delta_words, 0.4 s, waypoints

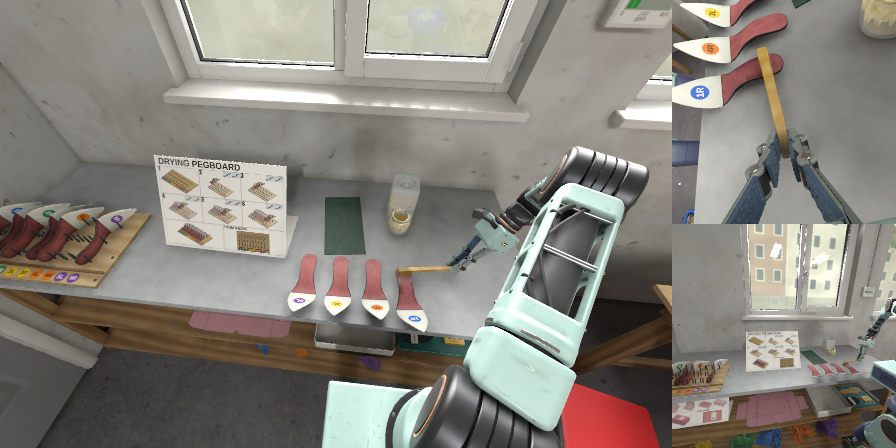R 365 718 457, -53 83 -18, 0 22 98, 13. Base. Head 6 49. Camera 763, 0 75 66, 100 0 0

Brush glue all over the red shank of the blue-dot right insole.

R right 3 down 6 away 34 tipaway 0 close 3 B500501500 E499500
